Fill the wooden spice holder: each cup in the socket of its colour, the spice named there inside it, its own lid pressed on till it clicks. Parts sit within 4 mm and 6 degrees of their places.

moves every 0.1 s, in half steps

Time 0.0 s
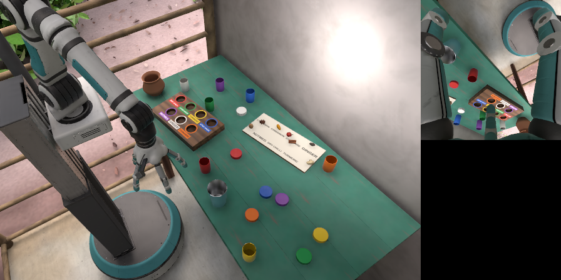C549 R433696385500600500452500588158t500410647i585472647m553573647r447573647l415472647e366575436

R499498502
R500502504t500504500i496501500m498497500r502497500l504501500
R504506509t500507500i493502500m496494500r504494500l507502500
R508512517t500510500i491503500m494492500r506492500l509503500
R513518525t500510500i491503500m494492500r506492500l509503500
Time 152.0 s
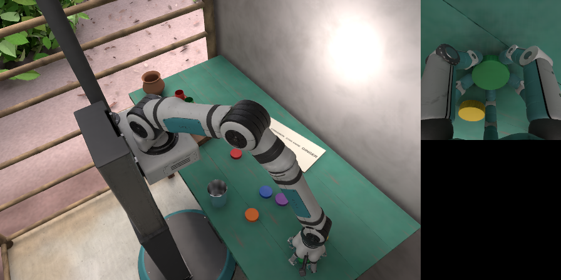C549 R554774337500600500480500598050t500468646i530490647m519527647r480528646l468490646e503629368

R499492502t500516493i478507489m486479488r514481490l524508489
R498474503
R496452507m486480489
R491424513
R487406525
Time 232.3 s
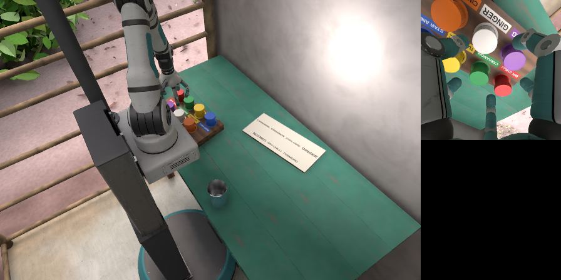C549 R429732518500600501464499593100t500442647i555482647m534547647r466547647l445482647e431585460

R499500476
R501500491
hold
hold
hold
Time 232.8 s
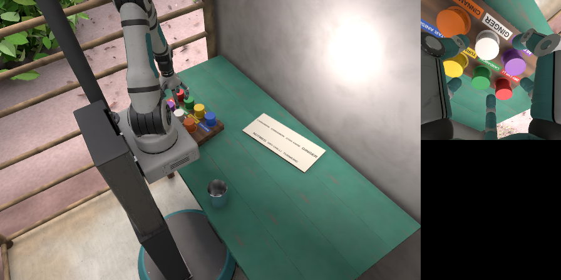C549 R430732515500600500464500593100t500442647i555482647m534547647r466547647l445482647e431584458

hold
hold
hold
hold
hold
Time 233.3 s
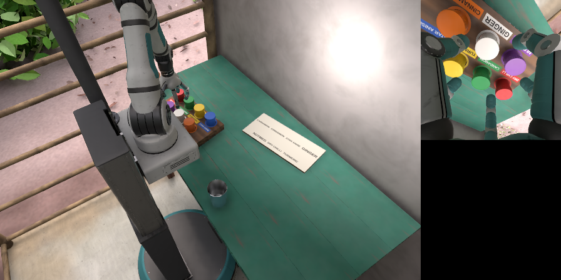C549 R430732515500600500464500593100t500442647i555482647m534547647r466547647l445482647e431584458

hold
hold
hold
hold
hold
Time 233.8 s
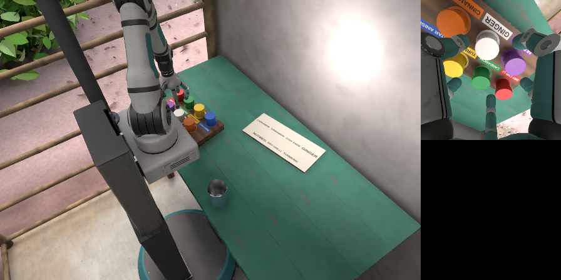C549 R430732515500600500464500593100t500442647i555482647m534547647r466547647l445482647e431584458

done
